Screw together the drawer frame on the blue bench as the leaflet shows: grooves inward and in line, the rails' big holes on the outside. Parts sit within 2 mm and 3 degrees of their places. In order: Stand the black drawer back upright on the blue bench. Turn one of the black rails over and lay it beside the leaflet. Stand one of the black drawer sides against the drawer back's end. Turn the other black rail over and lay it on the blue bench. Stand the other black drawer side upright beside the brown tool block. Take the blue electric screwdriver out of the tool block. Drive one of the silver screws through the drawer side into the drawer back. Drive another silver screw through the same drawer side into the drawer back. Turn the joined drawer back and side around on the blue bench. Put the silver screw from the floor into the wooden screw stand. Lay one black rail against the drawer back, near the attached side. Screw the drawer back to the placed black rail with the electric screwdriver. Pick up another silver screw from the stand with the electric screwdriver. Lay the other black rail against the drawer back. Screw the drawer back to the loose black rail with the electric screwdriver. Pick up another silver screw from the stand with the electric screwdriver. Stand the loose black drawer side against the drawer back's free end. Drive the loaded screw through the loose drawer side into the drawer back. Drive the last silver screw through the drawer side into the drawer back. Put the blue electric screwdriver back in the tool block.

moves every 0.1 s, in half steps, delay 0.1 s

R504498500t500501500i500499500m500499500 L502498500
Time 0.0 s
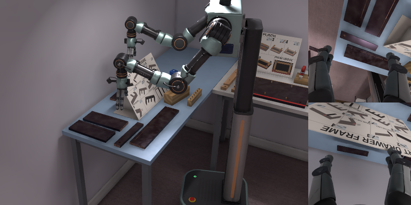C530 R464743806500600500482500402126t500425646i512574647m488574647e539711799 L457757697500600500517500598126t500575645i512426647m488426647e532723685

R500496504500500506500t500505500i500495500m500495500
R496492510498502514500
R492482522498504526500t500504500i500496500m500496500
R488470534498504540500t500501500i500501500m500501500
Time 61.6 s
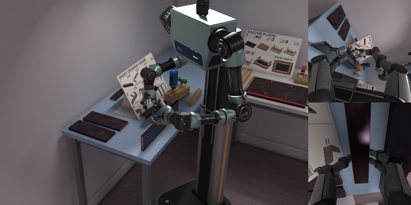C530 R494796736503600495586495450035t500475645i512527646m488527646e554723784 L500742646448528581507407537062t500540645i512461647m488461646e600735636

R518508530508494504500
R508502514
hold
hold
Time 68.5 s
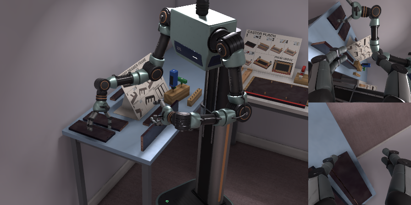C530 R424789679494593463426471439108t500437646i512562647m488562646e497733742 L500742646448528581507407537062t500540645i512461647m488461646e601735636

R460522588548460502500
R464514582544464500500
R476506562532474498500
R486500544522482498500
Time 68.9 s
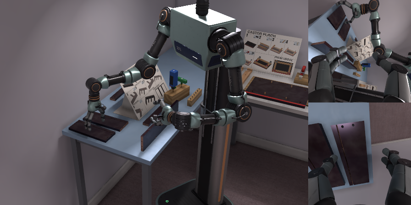C530 R416794697499600493447494415108t500437646i512562647m488562646e487729740 L500742646448528581507407537062t500540645i512461647m488461646e601735636

R496498520510492498500
R500498508
hold
hold
hold
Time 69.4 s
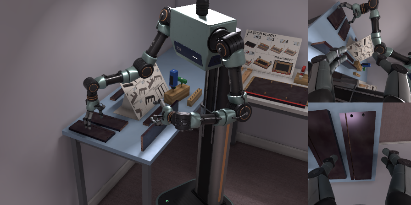C530 R414794701500600500452500413108t500437646i512562647m488562646e484727739 L500742646448528581507407537062t500540645i512461647m488461646e601735636

hold
hold
R502498500
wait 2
R502510500
R500524502
R500542504
R500552504500500502500
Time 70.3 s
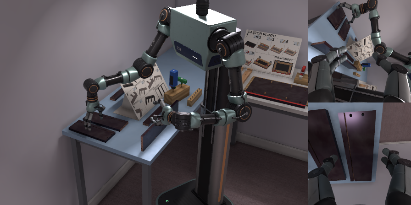C530 R414797701501600500451500413108t500437646i512562647m488562646e484727739 L500742646448528581507407537062t500540645i512461647m488461646e601735636

R502556502
R502548502
R502532502
R502520502
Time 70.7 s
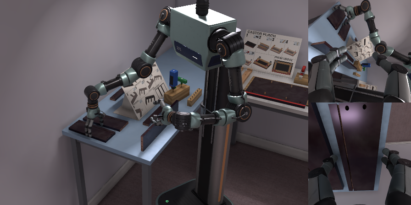C530 R414808702500600500452500413108t500437646i512562647m488562646e482726736 L500742646448528581507407537062t500540645i512461647m488461646e601735636

hold
R500502502
hold
R502498502
hold
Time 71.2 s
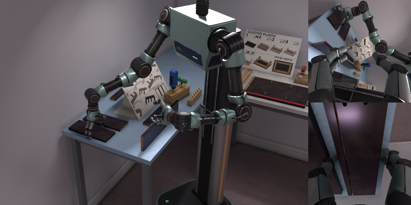C530 R414811702500600500451500413108t500437646i512562647m488562646e481725736 L500742646448528581507407537062t500540645i512461647m488461646e601735636

hold
Rt500505500i500496500m500495500
Rt500506500
Ri500496500m500494500
Ri500495500m500494500
Rt500497500m500494500
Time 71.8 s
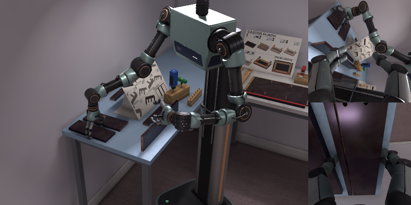C530 R414811702500600500451500413099t500442646i512558647m488557646e481725736 L500742646448528581507407537062t500540645i512461647m488461646e601735636

Ri500495500m500499500
Ri500495500
Ri500495500
Rt500509501i500495501m500493501
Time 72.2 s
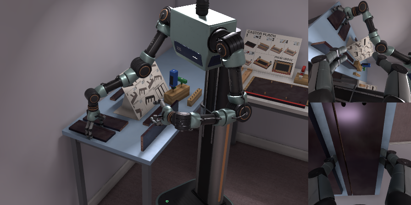C530 R414811702500600500451500413098t500438646i512553647m488555646e481725736 L500742646448528581507407537062t500540645i512461647m488461646e601735636

Rt500529500i500482500m500479500
Rt500545495i500469497m500467497
Rt500549492i500462495m500463495
Rt500549491i500461494m500461494
Ri500460494
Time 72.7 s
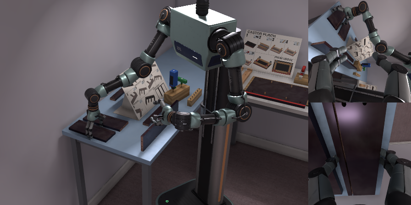C530 R414811702500600500451500413092t500443646i512552647m488552647e481725736 L500742646448528581507407537062t500540645i512461647m488461646e601735636

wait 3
R502488500 L494500496t500496500i500504500m500504500
R502476500 L482504488498496498500t500493500i500507500m500507500
R500458496498498500500 L464506478496494494500t500489498i500508499m500508499
R502446488498494498500 L450506468494490492500t500497500i500503500m500502500
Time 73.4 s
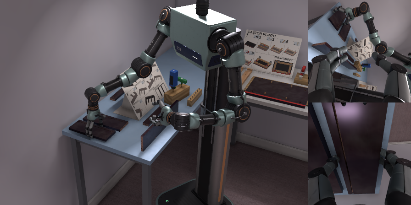C530 R414809702500600500452500413092t500443646i512552647m488552647e482726736 L498743645447529580506407537056t500537646i512464647m488464647e599735636

R504440472494488498500 L438506460494488490500t500495500i500505500m500505500
R506444454490480496500 L434504458494488490500t500495500i500505500m500504500
R508448440486474494500 L430500458494488490500t500478493i500517496m500517496
R510452432482470494500 L430498460494488490500t500497500i500502500m500502500
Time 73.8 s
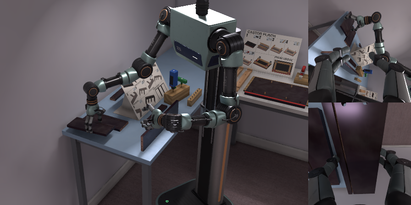C530 R414800698501600497457498410092t500443646i512552647m488552647e483726736 L487745638444534576498408540045t500531645i512469647m488469646e587736633

R512450428480468494500 L428494460494486490500t500504502m500499501
R514450430482468494500 L430490462494486490500
R514448432482466496500 L430484464492486490500
R516446434480466498500 L428480466494488490500
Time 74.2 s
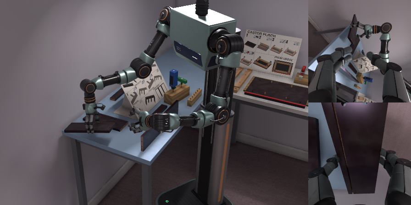C530 R416789681509598484480486403092t500443646i512552647m488552647e480723730 L470744628440542568486411543037t500527645i512473646m488473646e572734630

R514444438480468498500 L430476468494488490500t500501500
R516444438480468498500 L430472470494488488500
R518440438480466500500 L430468472494488488500
R520442442480466500500 L432466476494488490500
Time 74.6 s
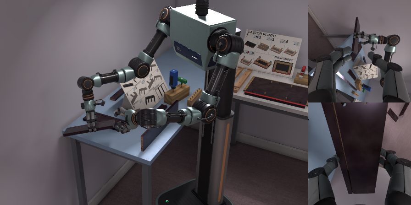C530 R420778667516595473503473404092t500443646i512552647m488552647e478720725 L455740621439550561476414545039t500529646i512472646m488472647e557729627

R520438442478464502500 L436462480494490490500
R520438446478466502500 L444462484494490490500
R522436448478466502500 L458468490494492494500
R524434448478464502500 L474478496496496496500
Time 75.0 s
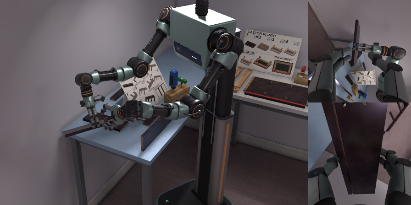C530 R423766655523591465527459413092t500443646i512552647m488552647e477716719 L441733616439556555466418546039t500529646i512472646m488472647e543721625

R526432450478464504500 L490488500498498498500
R526432450476464506500 L500494500
R528436454476466506500
R526440462480470504500
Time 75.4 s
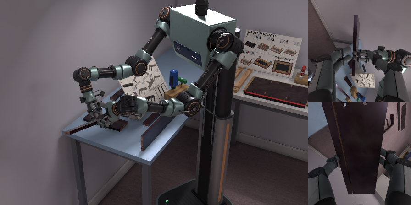C530 R428753643531585458549447430092t500443646i512552647m488552647e476712714 L437731615439559553463420547039t500529646i512472646m488472647e539718624

R520452474484476504500
R512466484488484504500
R506484494
R504492500498498500500
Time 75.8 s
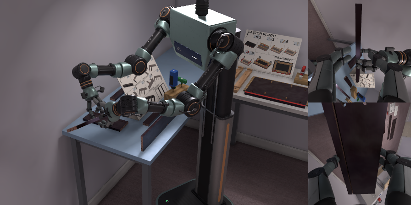C530 R432743637537581454561442447092t500443646i512552647m488552647e475709710 L437731615439559553463420547039t500529646i512472646m488472647e539718624

hold
hold
hold
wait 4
L498502506t500496499i500502500m500502500
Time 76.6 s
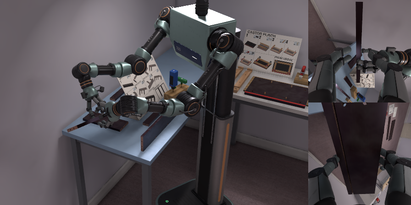C530 R432743636537580454562441448092t500443646i512552647m488552647e475709710 L437731615439559553463420547039t500529646i512472646m488472647e539718624

L492510510t500488497i500508498m500508498
L482518518502498500500t500495499i500503500m500503500
L474526524t500488497i500510498m500510498
L468530528502498500500t500505501i500498501m500498501
